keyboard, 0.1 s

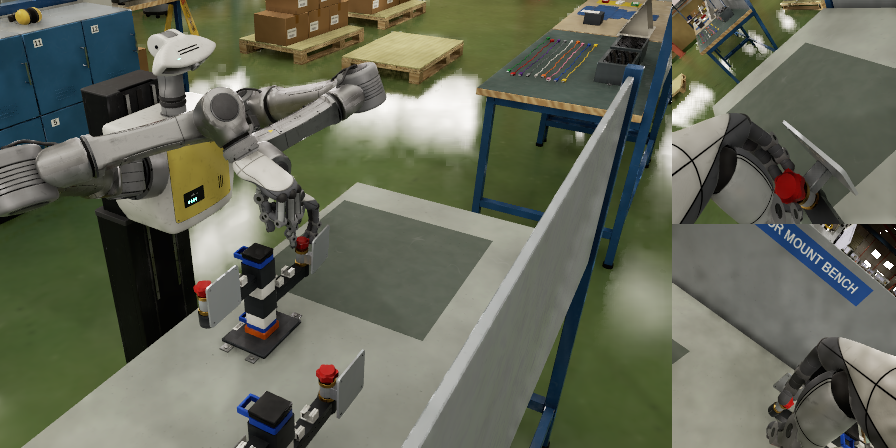R -97 583 1005, 0 100 0, 86 0 -51, 11, tips 15 32 134, 17 70 135, 7 47 80, -11 44 71. L -75 780 1287, -8 99 -12, -61 -15 -78, 33, tips 15 -26 134, 26 -76 136, 7 -76 136, -11 -46 60. Base. Camera 940, 1 50 87, 100 -1 0

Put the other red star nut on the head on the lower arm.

R> x1 L> d1 q1
